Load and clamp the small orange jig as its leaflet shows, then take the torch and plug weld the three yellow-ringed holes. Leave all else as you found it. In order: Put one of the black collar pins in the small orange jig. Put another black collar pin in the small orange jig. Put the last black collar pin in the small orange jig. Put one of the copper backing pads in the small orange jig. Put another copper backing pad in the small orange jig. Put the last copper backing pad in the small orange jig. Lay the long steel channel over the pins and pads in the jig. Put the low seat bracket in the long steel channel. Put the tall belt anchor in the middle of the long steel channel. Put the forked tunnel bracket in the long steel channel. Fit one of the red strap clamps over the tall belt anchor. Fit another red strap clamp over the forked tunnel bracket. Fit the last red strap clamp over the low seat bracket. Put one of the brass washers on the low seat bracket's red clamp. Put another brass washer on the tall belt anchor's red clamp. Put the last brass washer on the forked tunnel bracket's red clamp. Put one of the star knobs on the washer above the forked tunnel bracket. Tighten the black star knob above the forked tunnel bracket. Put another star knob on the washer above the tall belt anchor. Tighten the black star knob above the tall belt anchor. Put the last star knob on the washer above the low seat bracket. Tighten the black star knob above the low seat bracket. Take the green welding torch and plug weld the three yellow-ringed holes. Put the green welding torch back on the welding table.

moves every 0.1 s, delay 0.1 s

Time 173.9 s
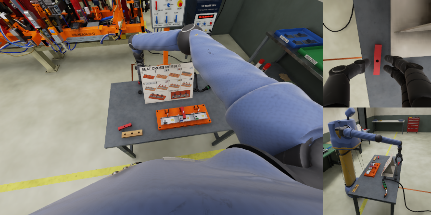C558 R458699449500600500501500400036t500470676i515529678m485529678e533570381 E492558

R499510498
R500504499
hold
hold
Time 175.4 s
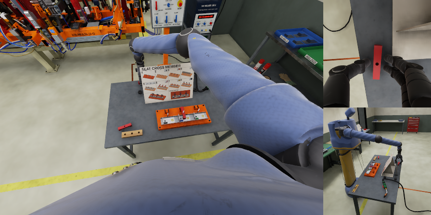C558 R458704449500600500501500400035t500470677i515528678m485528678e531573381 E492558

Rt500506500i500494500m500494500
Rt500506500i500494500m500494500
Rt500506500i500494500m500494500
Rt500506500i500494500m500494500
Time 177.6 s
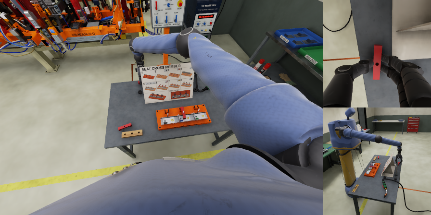C558 R458703449500600500501500400014t500481676i515518678m485518678e532573380 E492558

R483466494500496500500
R466466488500492500500
R450475478500488500500e459486494
R446485469500485500500
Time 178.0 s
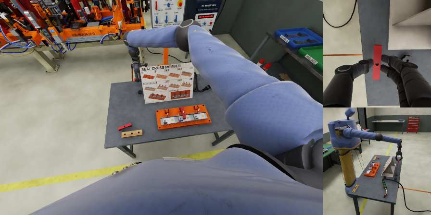C558 R449690446500600500509500400014t500481676i515518678m485518678e529566381 E492558

R457491454500482500500
R477492442500482500500
R497491435500483500500
R510492433499484500500
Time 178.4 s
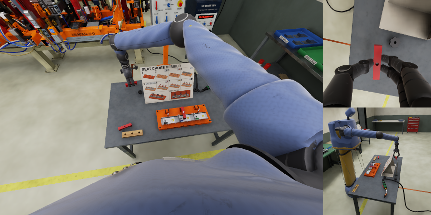C558 R435687426500600501533501406014t500481676i515518678m485518678e525561381 E492558

R515493432499485500500e529490507
R516493432499485500500
R516492432498485500500
R518492434498485499500
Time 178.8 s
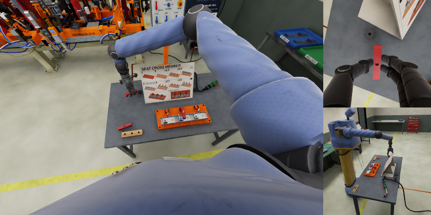C558 R440684398500600502554502416014t500481676i515518678m485518678e537555384 E492558

R528492439499484499500
R541492448499483499500e535489503
R554492463498483500500e547488503
R562492477498483500500e557487501
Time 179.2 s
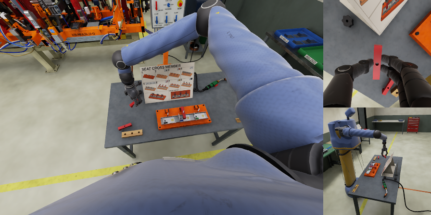C558 R454681375500600502572501431014t500481676i515518678m485518678e549552385 E492558

R568493487498484499500
R569492493499485499500
R568493494499485499500
R567492494499485500500e565486488
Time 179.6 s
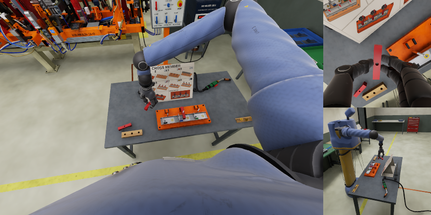C558 R481679370500600501586501449014t500481676i515518678m485518678e573546385 E492558

R567492494499485499500
R568492495500486499500
R568494494500486499500
R567491495500485500500e568491471
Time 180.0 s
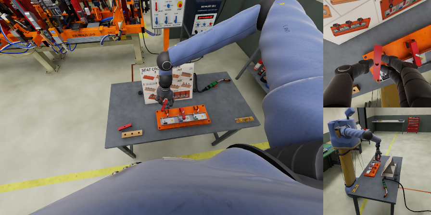C558 R510678368500600501595501468014t500481676i515518678m485518678e600542379 E492558

R566492494499485500500e567489467
R566492494499486499500e567492463
R566491495500486499500e567493458
R566493494500485499500e565494454
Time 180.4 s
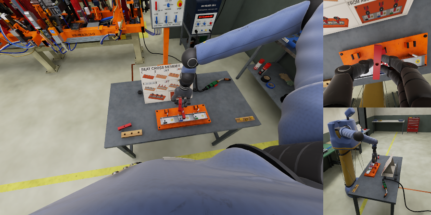C558 R537674367499600500599501490014t500481676i515518678m485518678e629537365 E492558

R566493494500485499500e562497450
R562496494500486499500
R548509496500490499500e545518458
R531520498500494499500e528526473
